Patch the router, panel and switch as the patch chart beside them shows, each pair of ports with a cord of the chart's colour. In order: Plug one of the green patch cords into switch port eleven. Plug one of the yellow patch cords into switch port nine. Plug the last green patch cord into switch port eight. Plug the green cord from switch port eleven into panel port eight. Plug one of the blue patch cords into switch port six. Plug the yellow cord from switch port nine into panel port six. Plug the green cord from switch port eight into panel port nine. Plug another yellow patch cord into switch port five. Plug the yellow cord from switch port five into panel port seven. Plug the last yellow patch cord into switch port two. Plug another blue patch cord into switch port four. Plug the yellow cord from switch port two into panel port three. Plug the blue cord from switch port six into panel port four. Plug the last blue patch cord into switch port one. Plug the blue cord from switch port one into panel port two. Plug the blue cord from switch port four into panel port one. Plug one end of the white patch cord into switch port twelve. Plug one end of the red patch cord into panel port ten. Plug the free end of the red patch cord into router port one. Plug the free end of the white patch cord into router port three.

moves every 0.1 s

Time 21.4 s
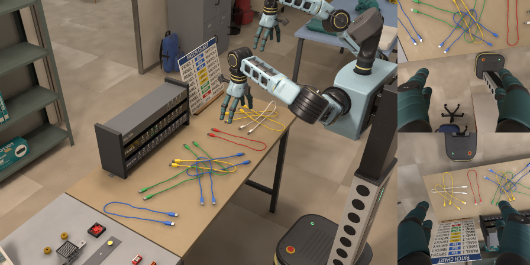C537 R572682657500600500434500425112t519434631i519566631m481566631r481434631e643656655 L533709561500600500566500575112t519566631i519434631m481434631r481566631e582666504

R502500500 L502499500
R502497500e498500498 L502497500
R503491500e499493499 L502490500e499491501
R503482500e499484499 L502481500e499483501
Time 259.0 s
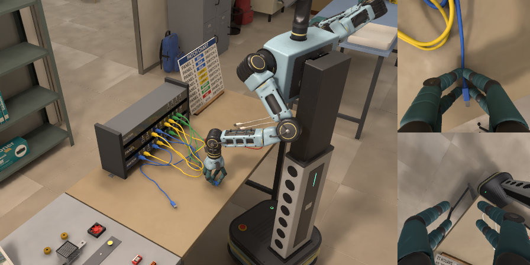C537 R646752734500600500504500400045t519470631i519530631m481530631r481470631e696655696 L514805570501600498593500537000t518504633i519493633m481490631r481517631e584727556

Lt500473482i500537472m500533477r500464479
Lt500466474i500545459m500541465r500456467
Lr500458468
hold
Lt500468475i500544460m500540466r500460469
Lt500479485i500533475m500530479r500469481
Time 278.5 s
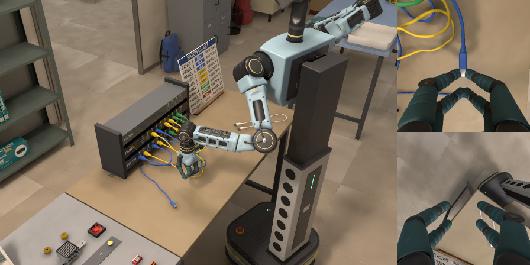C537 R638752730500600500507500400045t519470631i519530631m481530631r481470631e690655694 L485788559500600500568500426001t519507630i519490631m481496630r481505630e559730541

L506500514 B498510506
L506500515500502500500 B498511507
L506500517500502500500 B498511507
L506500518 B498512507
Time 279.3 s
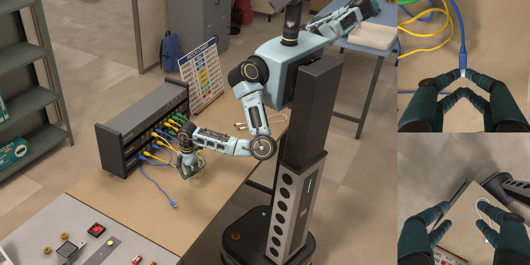C537 R626752724500600500511500401045t519470631i519530631m481530631r481470631e680655689 L485788559500600500568500426001t519507630i519490631m481496630r481505630e557731533

L509500522501502499500t500472482i500544461 B497514509
L509500522500502500500 B498515509
L508500523500502500500 B497516509
L508500524500503500500 B497516510
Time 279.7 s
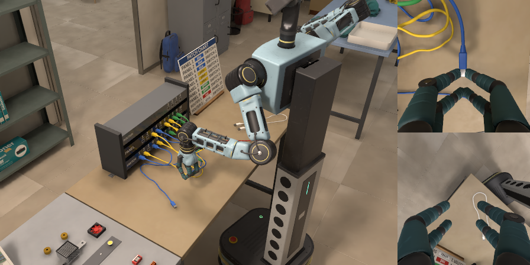C537 R619752719500600500514500401045t519470631i519530631m481530631r481470631e674655686 L486788559500600500568500427001t519507630i519490631m481496630r481505630e555732529

L508500524 B497516510
L509500524501503500500 B497517510
L509500525 B497517510
L509500525501503500500 B497517510
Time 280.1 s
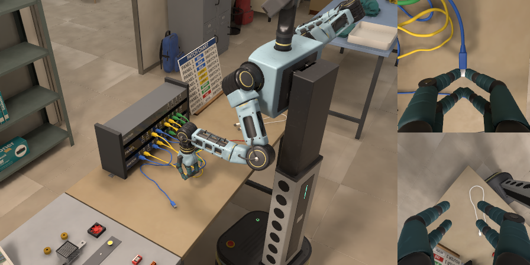C537 R611752714500600500517500401045t519470631i519530631m481530631r481470631e667655683 L486788559500600500568500427001t519507630i519490631m481496630r481505630e553734524

L510500525 B497517511
L510500526500503500500 B497518511
L510500526500503499500 B497518511
L509500526e498508511 B497518510
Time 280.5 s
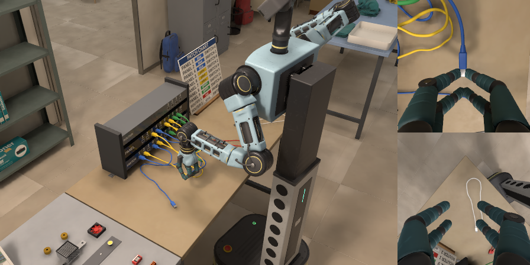C537 R603752709500600500520500402045t519470631i519530631m481530631r481470631e660655679 L486788559500600500568500426001t519507630i519490631m481496630r481505630e550736519

L509500526501503499500 B496517511
L510500526 B496517511
L511500526500503500500 B497518511
L511500526 B497518510
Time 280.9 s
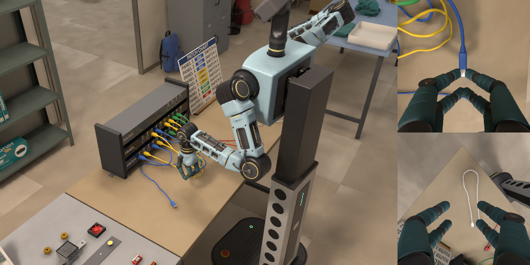C537 R595752703500600500523500403045t519470631i519530631m481530631r481470631e653655675 L486788559500600500568500427001t519507630i519490631m481496630r481505630e548738515

L509500525501503500500 B497518510
L509500525501503500500 B497517511
L510500525 B497517511
L509500525500502500500 B497517510
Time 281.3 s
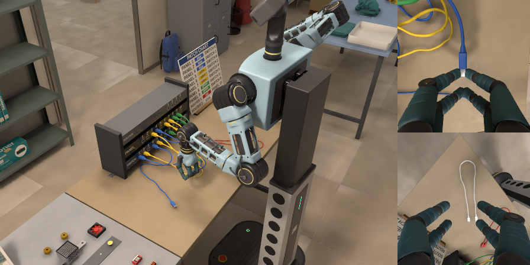C537 R587752697500600500526500403045t519470631i519530631m481530631r481470631e647655671 L486788559500600500568500427001t519507630i519490631m481496630r481505630e545740511

L509500524500502500500 B497517510
L509500524501503500500 B497516510
L509500523501503499500 B497516510
L509500523 B497516509
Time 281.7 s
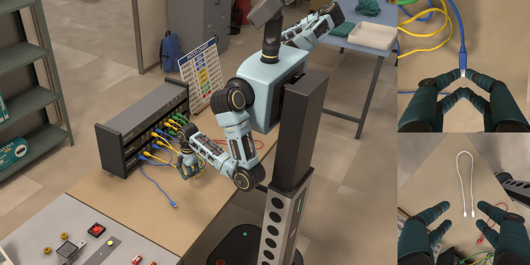C537 R581752691500600500529500404045t519470631i519530631m481530631r481470631e640655667 L486788559500600500568500426001t519507630i519490631m481496630r481505630e542742507

L509500522500502499500 B497515509
L508500521500502500500 B497514509
L508499521501502500500 B497514509
L508499520501502500500 B498514508
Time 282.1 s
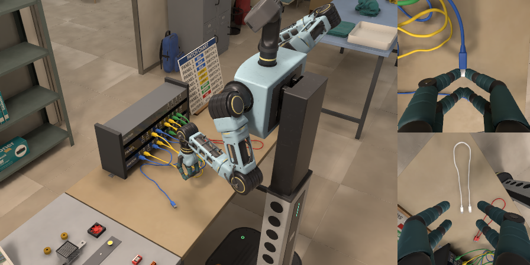C537 R575752686500600500531500405045t519470631i519530631m481530631r481470631e635655663 L486788559500600500568500427001t519507630i519490631m481496630r481505630e539744505

L507500519501502500500 B498514508
L507500518500502500500 B498513508
L506500517500502500500 B498512507
L507500516500502500500 B498511507
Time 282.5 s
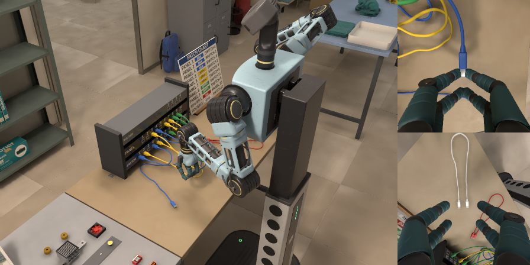C537 R569752681500600500533500406045t519470631i519530631m481530631r481470631e630655660 L486788559500600500568500427001t519507630i519490631m481496630r481505630e537745503

L506500516501502500500t500472483i500544460 B498511506
L506499515 B498510506
L505500513 B498509506
L504500512500501500500 B498509506
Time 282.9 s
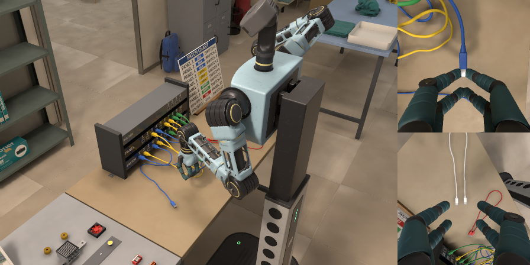C537 R566752677500600500535500406045t519470631i519530631m481530631r481470631e627655657 L486788559500600500568500427001t519508631i519491631m481496630r481505630e535746502

L504500511 B499508505
L504499510500502500500 B499507504
L504500509 B499506504
L504499508 B499506503
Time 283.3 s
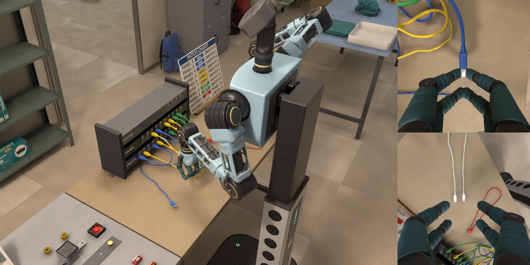C537 R563752674500600500536500407045t519470631i519530631m481530631r481470631e624655655 L486788559500600500568500426001t519508631i519491631m481496630r481505630e534747501

L503500506 B499505503
L502500505 B499504502
L502500504 B499503502
B500502501
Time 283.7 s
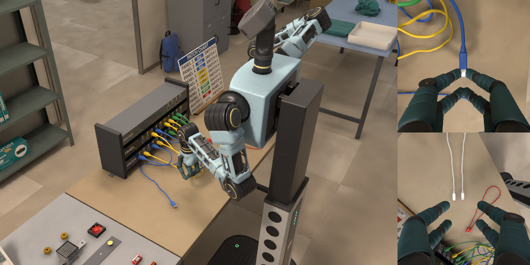C537 R562752673500600500537500407045t519470631i519530631m481530631r481470631e622655653 L486788559500600500568500427001t519508631i519491631m481496630r481505630e533747501

L501500501500501500500 B500502501
L500500501
hold
hold
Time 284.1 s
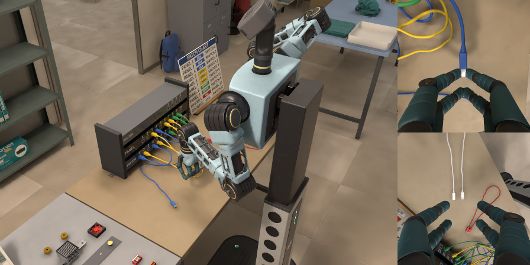C537 R561752672500600500537500407045t519470631i519530631m481530631r481470631e622655653 L486788559500600500568500426001t519508631i519491631m481496630r481505630e533747501

hold
R493501487t500503500i500497500m500496500r500504500 L501499498509501507500
R484504475t500504499i500493499m500493499r500507499 L501498498518503515500
R469507463500499500500t500515496i500477494m500477493r500523493 L502497496526504522500
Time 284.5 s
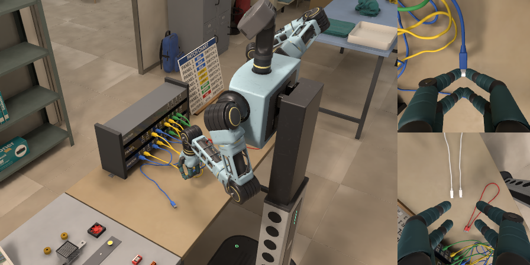C537 R558753668500600500537500407038t519473631i519527631m481526631r481474631e621656654 L486788560489599511565516426001t519508631i519491631m481496630r481505630e536745495

R457509458500498500500t500505499i500493499m500492498r500508498 L503495497532505526500
R447510454500496500500t500515496i500479493m500480493r500520493 L503494497537505529500
R441511450500496500500t500494502i500510503m500511503r500489503 L503494499540506531500
R440512442500496501500 L502494499542506532500
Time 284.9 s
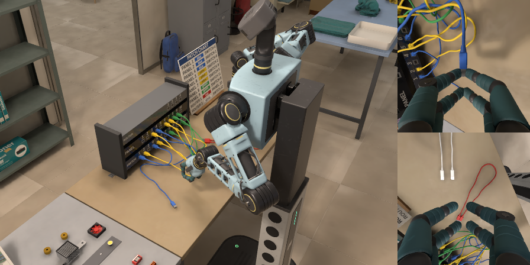C537 R540757652501600500541499409018t519481629i519515628m481515628r481485628e613675666 L485786560460577550547564440001t519508631i519491631m481496630r481505630e546731471

R443512433500497501500 L503495499543507531500
R451511424500496501500e431598499 L504495498543507530500
R460510418500496501500e427584487 L504496497541507528500
R472510417501495501500e432567478 L503497496536505524500
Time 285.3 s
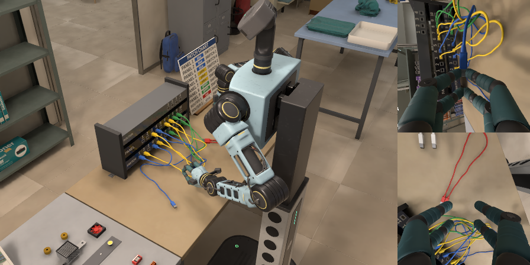C537 R524761626500600500545500411035t519474631i519526631m481526631r481474631e591710668 L486783561447527580515596478001t519508631i519491631m481496630r481505630e552723466

R481511418500496501500e437554472 L501498497531504520500
R481511423500496501500e434535473 L500498498520503513500
R475511428499496500500e426517476
R467511432499495500500e421504475
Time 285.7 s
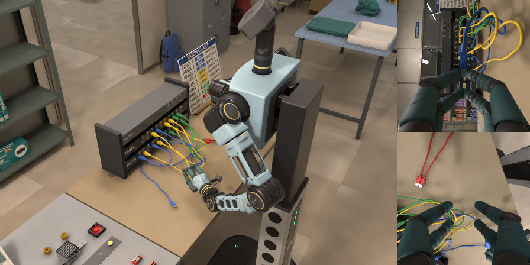C537 R516765600500600501549501413036t519474631i519526631m481526631r481474631e567724659 L486782560447500585500600500001t519508631i519491631m481496630r481505630e550729471

R463511434499495500500e423498468 L500500500501500500500
R461513435499496500500e433501458
R463515438
R470517449
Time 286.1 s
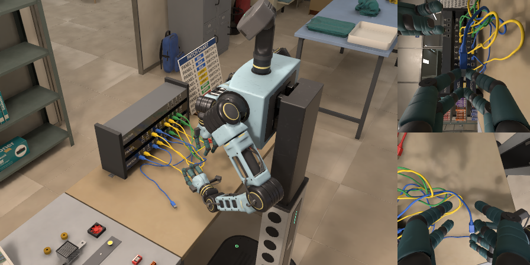C537 R503770578501600502552501415036t519474631i519526631m481526631r481474631e542725645 L486782560447500585500600500001t519508631i519491631m481496630r481505630e550729472

R479517463499499501500
R489512480
R496507492
R499502498
